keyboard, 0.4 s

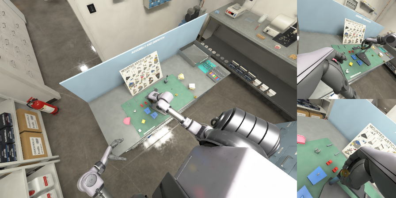R 29 816 340, -3 100 1, -79 -3 61, 18, tips 15 30 124, 22 63 125, 5 63 125, -12 43 56, -28 40 51. L -165 718 -37, 82 55 16, 32 -21 -92, 96, tips 15 12 123, 26 -105 124, 5 -106 125, -16 -106 122, -40 -102 103. Base. Head -48 66. Camera 962, 0 91 41, 100 0 0

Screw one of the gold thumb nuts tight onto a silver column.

R> a1 f1 w1 e30 x15
